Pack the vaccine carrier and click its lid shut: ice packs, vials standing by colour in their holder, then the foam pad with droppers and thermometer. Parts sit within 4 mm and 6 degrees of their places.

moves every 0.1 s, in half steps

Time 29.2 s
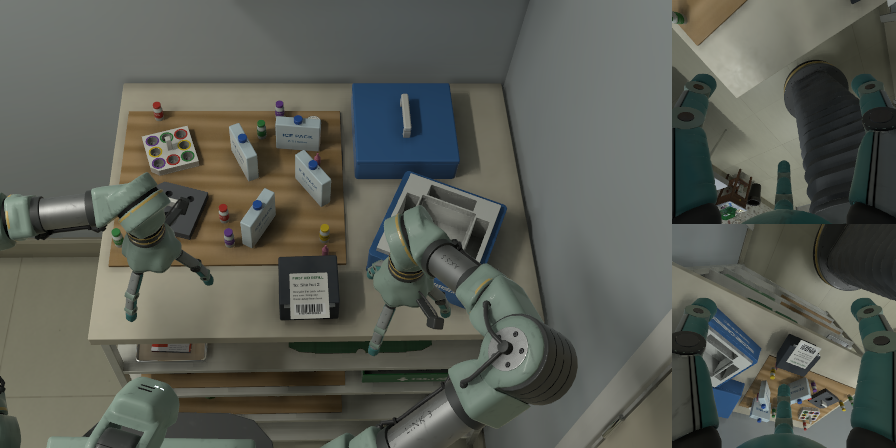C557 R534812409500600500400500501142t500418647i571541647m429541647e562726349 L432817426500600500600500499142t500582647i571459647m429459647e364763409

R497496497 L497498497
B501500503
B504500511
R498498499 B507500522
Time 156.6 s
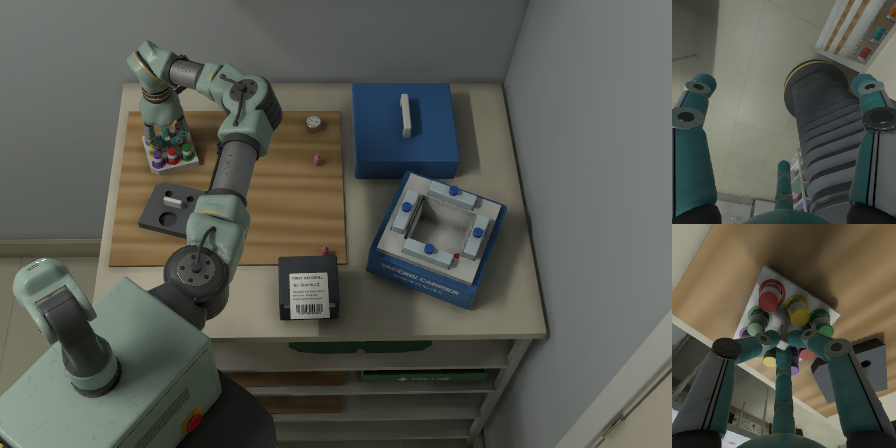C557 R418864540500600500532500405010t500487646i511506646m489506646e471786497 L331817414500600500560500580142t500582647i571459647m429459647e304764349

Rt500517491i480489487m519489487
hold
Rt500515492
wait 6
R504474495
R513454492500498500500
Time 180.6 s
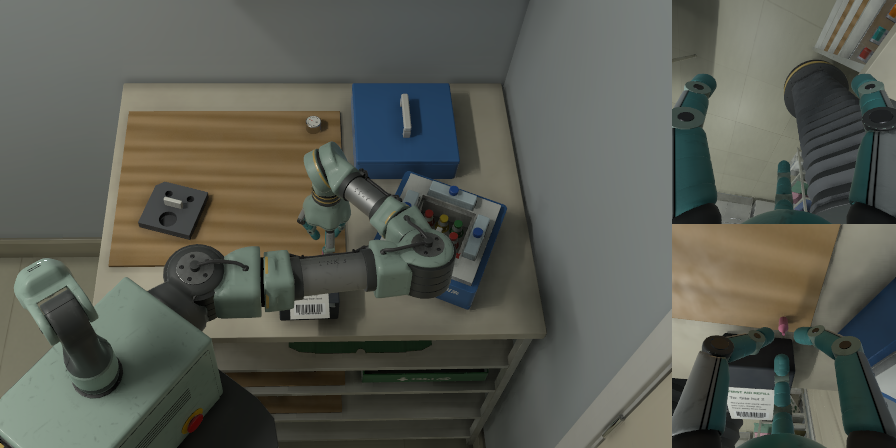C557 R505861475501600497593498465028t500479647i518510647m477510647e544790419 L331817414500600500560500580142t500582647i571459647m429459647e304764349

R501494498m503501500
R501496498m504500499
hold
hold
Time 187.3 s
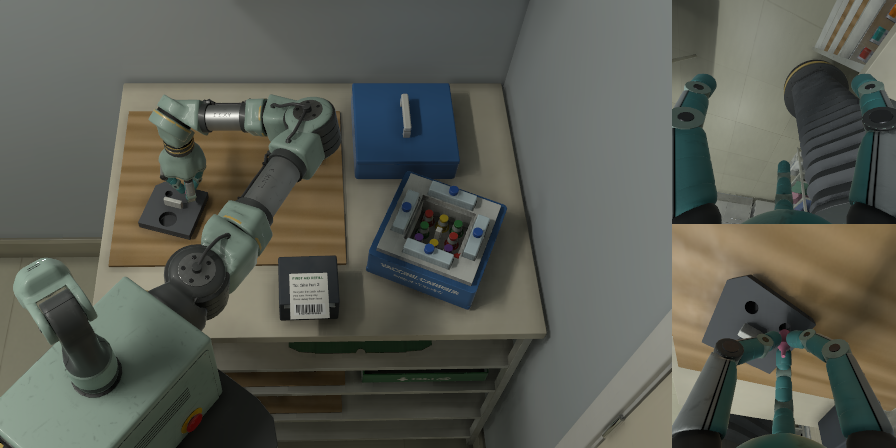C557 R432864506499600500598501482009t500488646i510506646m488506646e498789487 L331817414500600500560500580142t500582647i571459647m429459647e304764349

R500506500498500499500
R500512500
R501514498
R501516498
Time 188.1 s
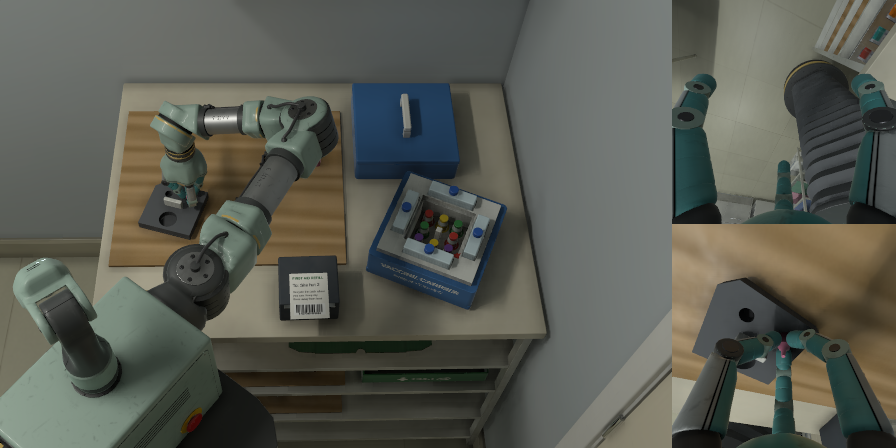C557 R432870506500600499598500482009t500488646i510506646m488506646e496789488 L331817414500600500560500580142t500582647i571459647m429459647e304764349

hold
hold
R501498496t500507497i491495496m509494495
R501496496t500502499i497498499m503498499
R501494496t500499500i501500500m499500500
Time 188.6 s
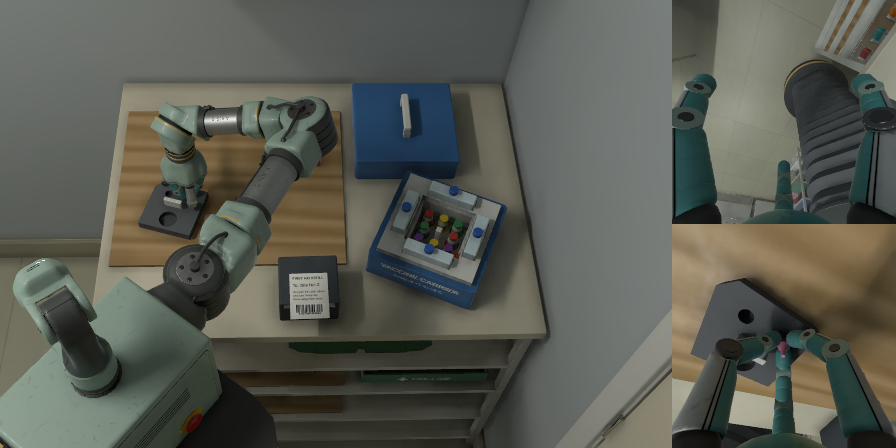C557 R432870506500600499598500482010t500487647i511506647m488507647e496789488 L331817414500600500560500580142t500582647i571459647m429459647e304764349

R501490496t500498500i502501500m498501500
R503476499t500497500i503502500m497502500
R508458501t500496500i503502500m497502500
R530440510t500496500i504503500m497502500
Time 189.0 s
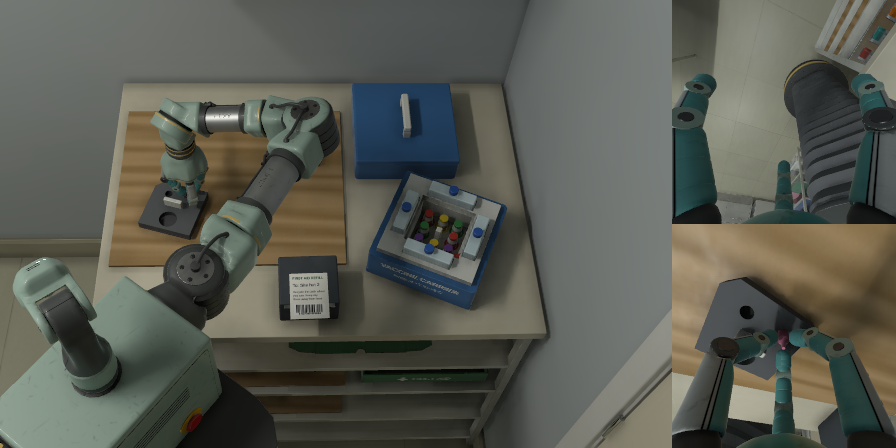C557 R432866507500600499598500482017t500483647i514508647m485508647e497789487 L331817414500600500560500580142t500582647i571459647m429459647e304764349

R557434519
R586446531m499501500
R605466540t500499500
R618484544e561516451
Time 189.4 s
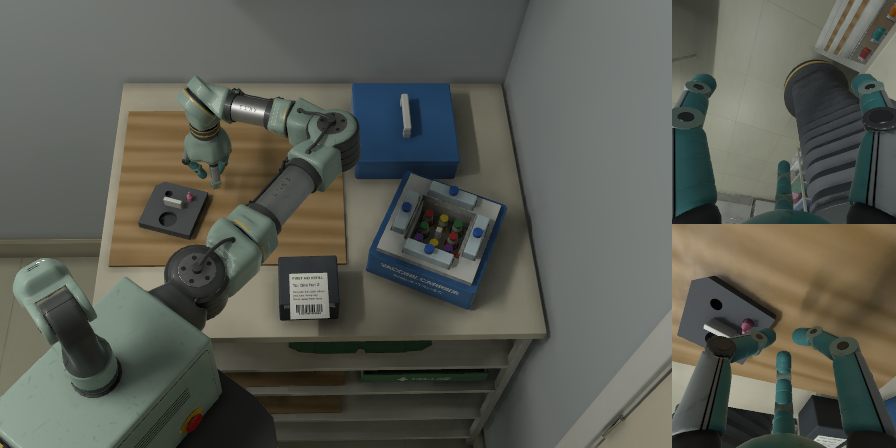C557 R447858513499600499598501482022t500481647i516510647m483509647e508789481 L331817414500600500560500580142t500582647i571459647m429459647e304764349

R620496545e557522452
R619500547
R617504546503500499500
R619504547
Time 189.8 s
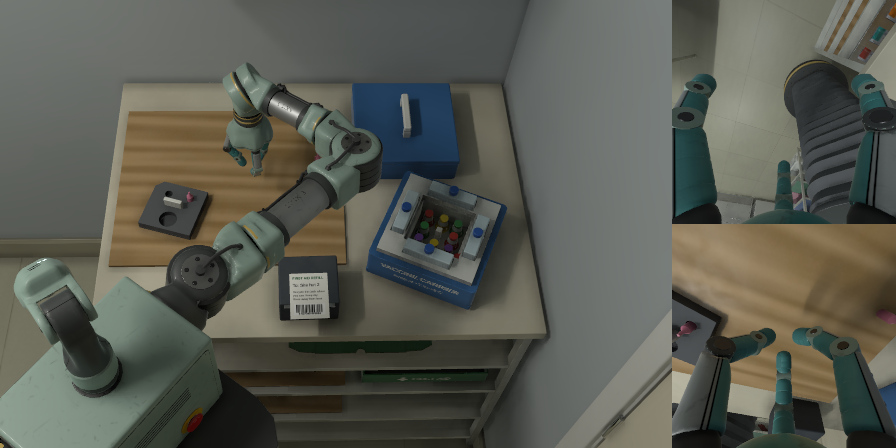C557 R468859521499600499598501482022t500481647i516510647m483509647e517793473 L331817414500600500560500580142t500582647i571459647m429459647e304764349

R620504545
R620502545
R616504544e510504489
R607504540
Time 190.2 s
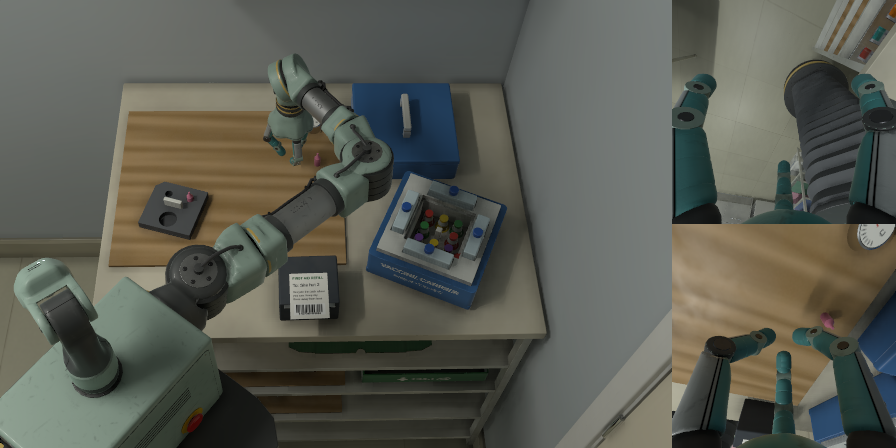C557 R489860530499600499598501482022t500481647i516510647m483509647e522792468 L331817414500600500560500580142t500582647i571459647m429459647e304764349

R592506533
R568510525
R545512515
R523508508
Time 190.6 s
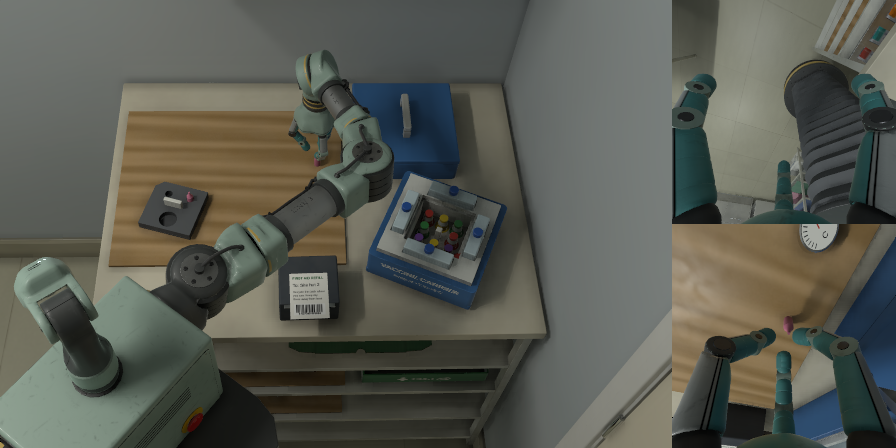C557 R500862534499600500598500482022t500481647i516510647m483509647e522793468 L331817414500600500560500580142t500582647i571459647m429459647e304764349

hold
hold
hold
R501498496t500498500i502501500m499501500
R501504498501502498500
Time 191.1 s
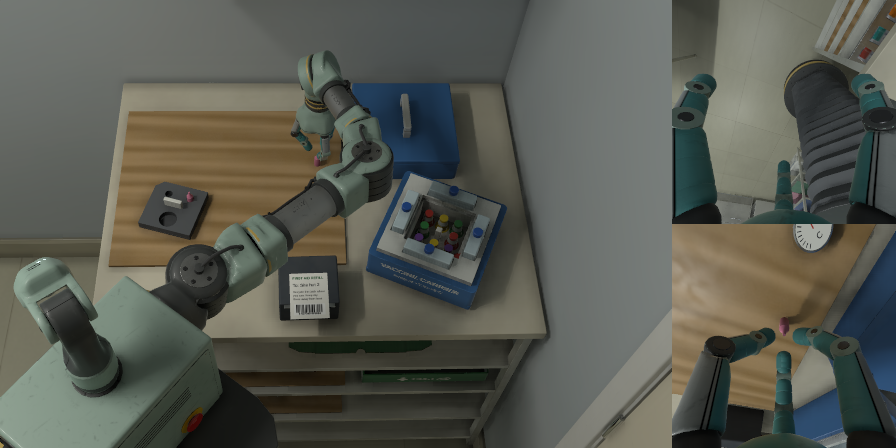C557 R501863535500600500598500482024t500480647i517510647m483510647e522793468 L331817414500600500560500580142t500582647i571459647m429459647e304764349

R501510498m499501500
R501516498
R501526496
R501534496
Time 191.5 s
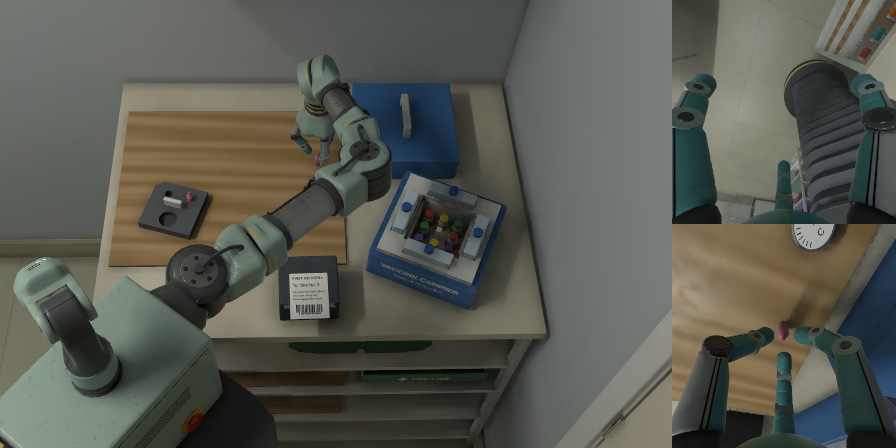C557 R501867535501600500598499481026t500479647i518511647m482510647e521793468 L331817414500600500560500580142t500582647i571459647m429459647e304764349

R501534496
R501526498
R501514498e494510504
hold
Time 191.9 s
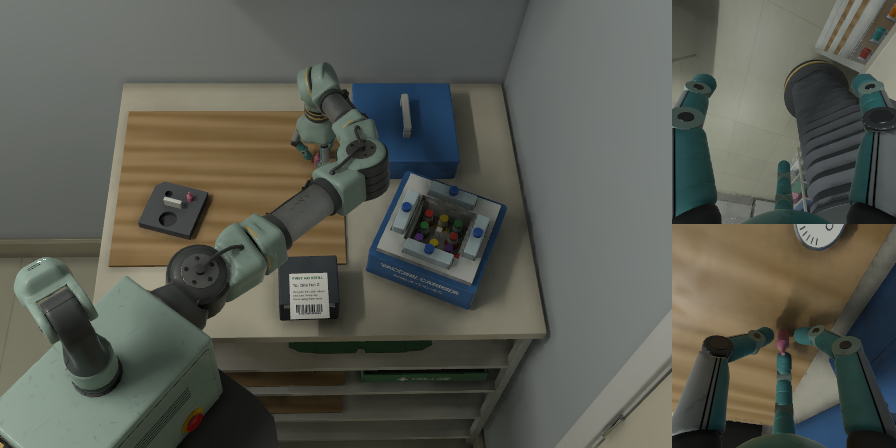C557 R501872535501600500598499481026t500479647i518511647m482510647e520794469 L331817414500600500560500580142t500582647i571459647m429459647e304764349

hold
hold
hold
Rt500504500i496497500m504497500
Rt500505500i495497500m505497500
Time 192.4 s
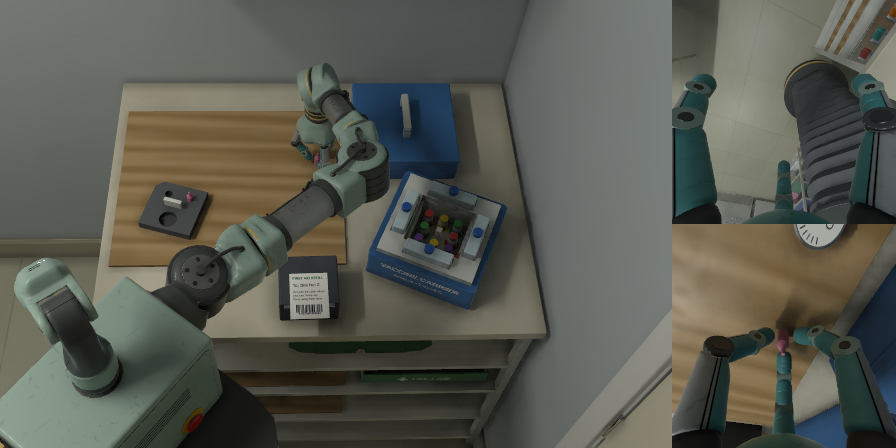C557 R501872535501600500598499481022t500481647i517510647m484509647e521795469 L331817414500600500560500580142t500582647i571459647m429459647e304764349

Rt500505500m505497500
Rt500505500i495497500m505497500
Rt500505500i495497500m505497500
Rt500505500i495497500m505497500
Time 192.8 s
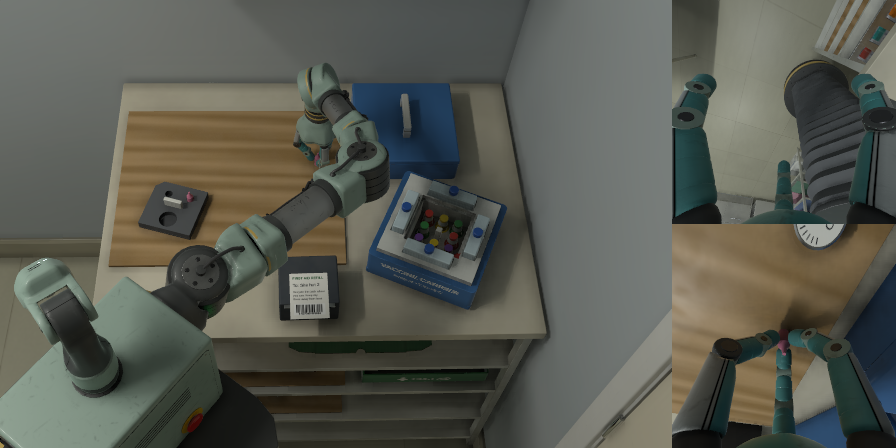C557 R501872535501600500598499481011t500486647i512507648m488507648e521795469 L331817414500600500560500580142t500582647i571459647m429459647e304764349

Rt500502499i498499498m503498498
Rt500505497i493496496m507496495
Rt500509495i489494493m512493492
Rt500510495i487493493m514492492
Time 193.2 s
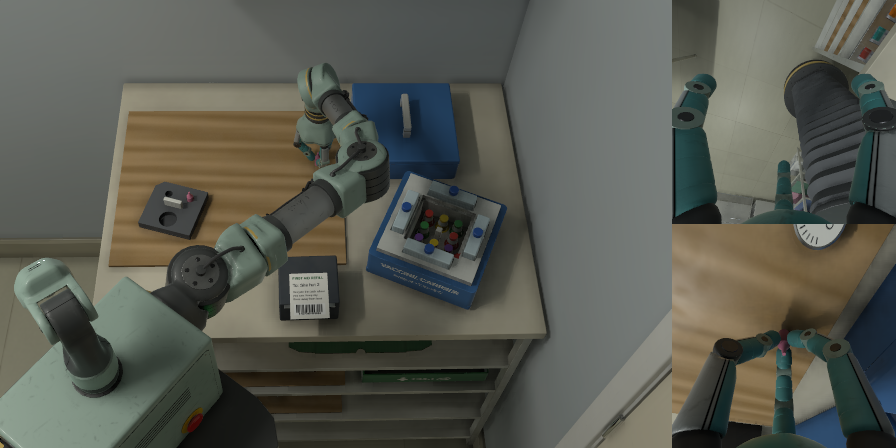C557 R501872535501600500598499481009t500487647i511506647m489506647e521795469 L331817414500600500560500580142t500582647i571459647m429459647e304764349

Rm513492493
hold
R497494495i488493493
R488484492500498500500
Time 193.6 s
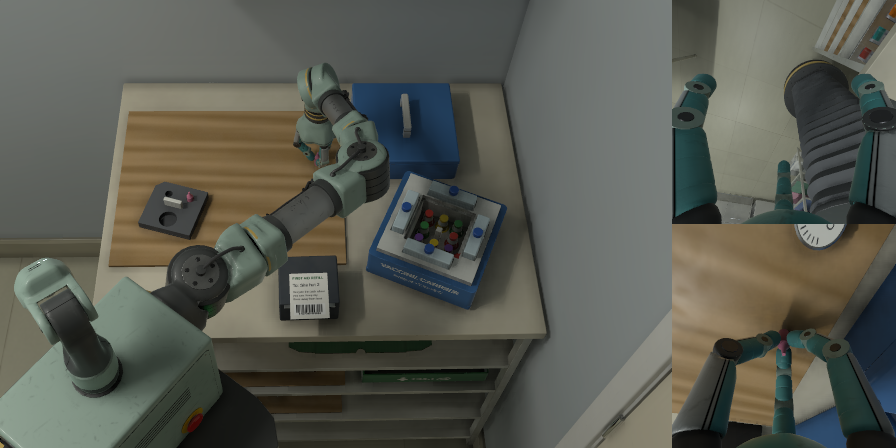C557 R501872535501600500598499481009t500487646i511506647m490506647e521795469 L331817414500600500560500580142t500582647i571459647m429459647e304764349

R470474488500496500500
R439470479500490500500
R407474469500484500500
R383478460500478500500
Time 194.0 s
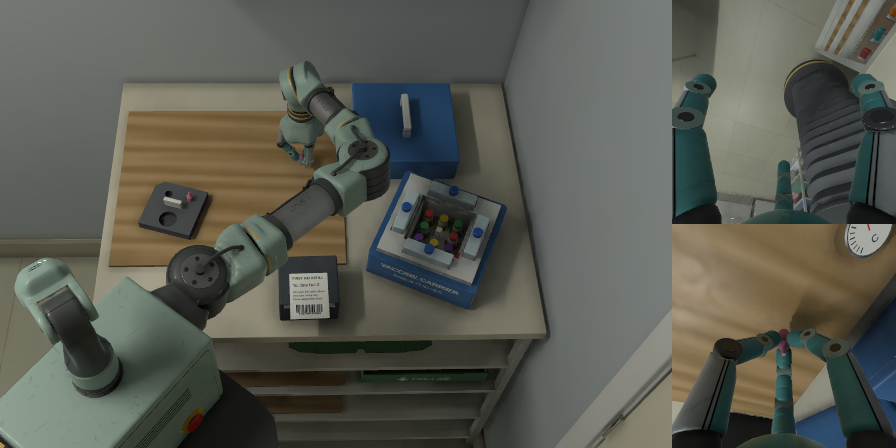C557 R490867531501600500599499488009t500487647i511506647m490506647e521794469 L331817414500600500560500580142t500582647i571459647m429459647e304764349

R373480457500474500500e477494524
R371482456500470500500e468498531
R371482458499468502500
R371482456499466502500
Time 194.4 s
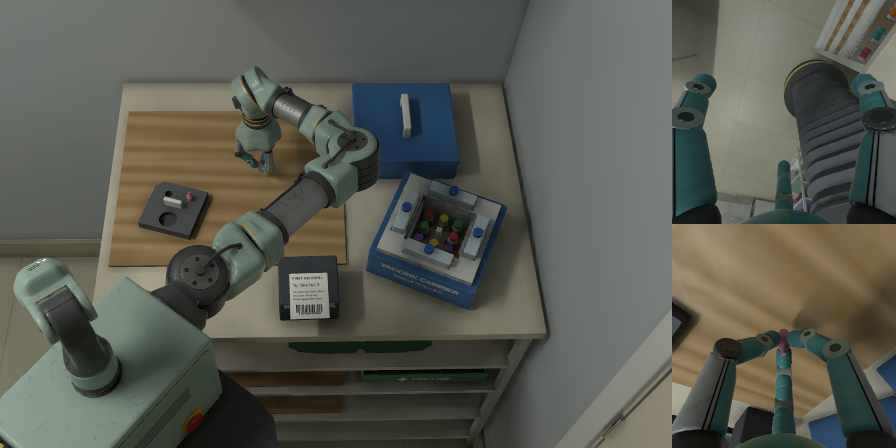C557 R467865524501600500600499505009t500487647i511506647m490506647e516793473 L331817414500600500560500580142t500582647i571459647m429459647e304764349

R371482456499466502500
R371482456499466502500
R369480456499468502500
R369480456500470500500
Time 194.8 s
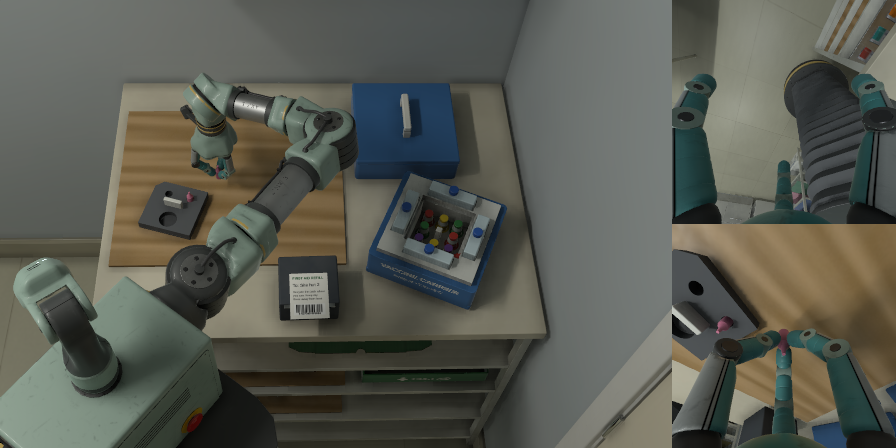C557 R444862517500600500597500525009t500487647i511506647m490506647e506790482 L331817414500600500560500580142t500582647i571459647m429459647e304764349

R371482456500472500500
R383492460500476500500
R398500465499480502500
R427512473499486502500
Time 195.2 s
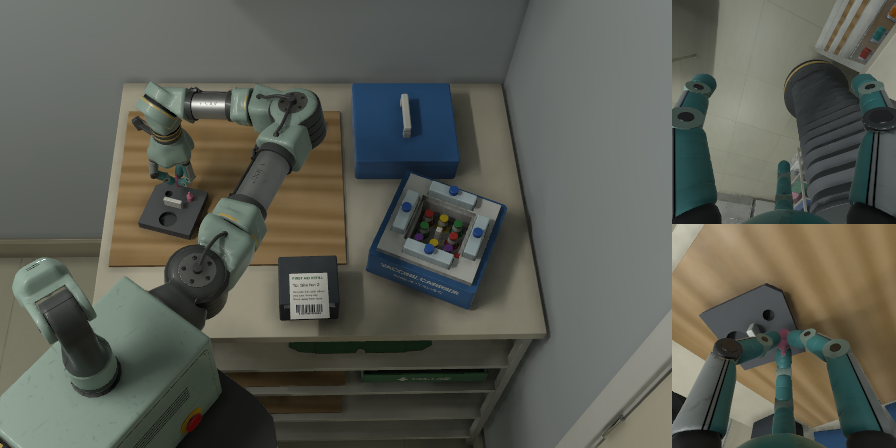C557 R424861511501600500592499539009t500487647i511506647m490506647e492787490 L331817414500600500560500580142t500582647i571459647m429459647e304764349

R453518482
R479516489
hold
hold
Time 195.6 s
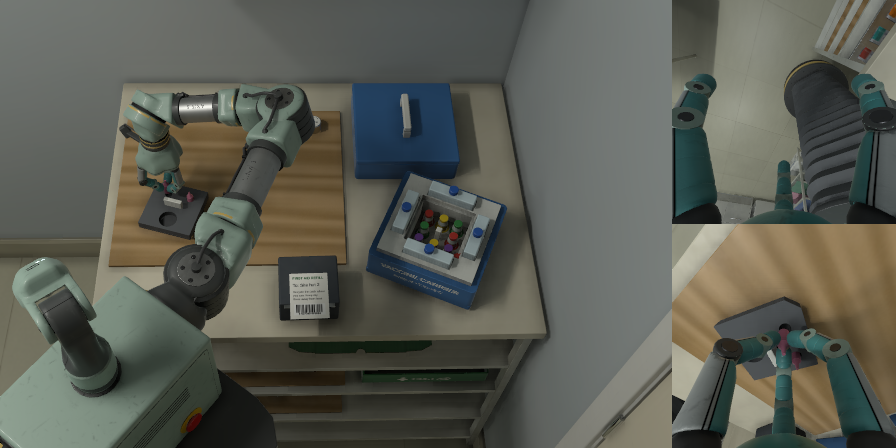C557 R420864509500600500591500541009t500487647i511506647m490506647e486787493 L331817414500600500560500580142t500582647i571459647m429459647e304764349

R501496498502498501500
hold
hold
R503502499
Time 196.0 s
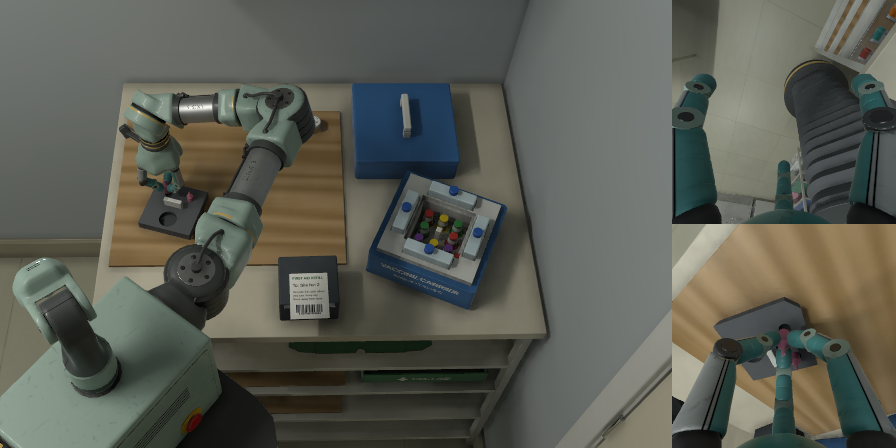C557 R420864509500600501591500542009t500487647i511506647m490506647e486787493 L331817414500600500560500580142t500582647i571459647m429459647e304764349

R504506501
R504512501
R503514499e490496505 Le501500503
R501516496
